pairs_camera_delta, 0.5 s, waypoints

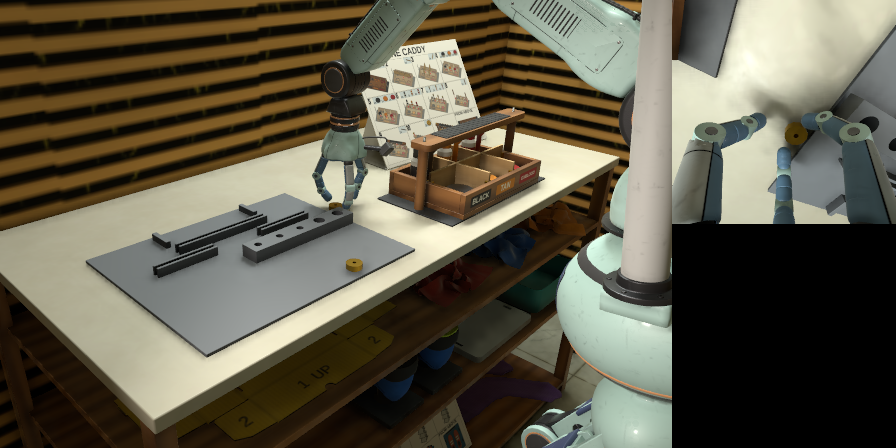R 14 -58 1297, -2 91 42, -72 28 -63, 47, tips 0 -32 147, 27 16 147, -27 16 146. Base. Camera 527, 2 -90 -43

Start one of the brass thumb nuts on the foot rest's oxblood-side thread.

position x=-14 y=+10 z=-8 rotation rx=+0.1 ry=-1.8 rz=-0.9 grip=-15 thumb thumb_x=+0 thumb_y=+9 thumb_z=-3 index index_x=-10 index_y=-5 index_z=-3 middle middle_x=+10 middle_y=-5 middle_z=-3 | base forward=+0 left=+0 turn_left=+0.0
